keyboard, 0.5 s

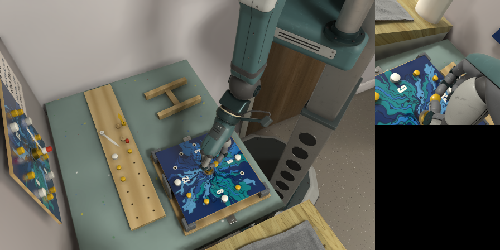R 71 744 419, 4 99 -12, -74 -5 -67, 2, tips 18 34 106, 18 59 108, 7 44 68. Base. Camera 840, 0 80 60, 100 1 0

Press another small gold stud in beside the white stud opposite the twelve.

> d72 f41 w7 q7 x2
